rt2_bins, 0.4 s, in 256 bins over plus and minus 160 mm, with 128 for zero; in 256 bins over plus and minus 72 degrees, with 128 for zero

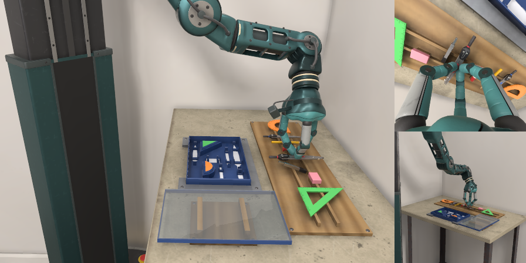R 408 297 41, -2 3 -100, -66 75 3, 3, tips 0 -16 152, 6 3 152, -7 4 152. Base. Camera 722 -432 427, -60 69 -41, 75 66 2

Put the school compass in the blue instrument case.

0 128 128 132 128 128 128 255 128 129 128 127 128 128 128 128 128 128 128 128
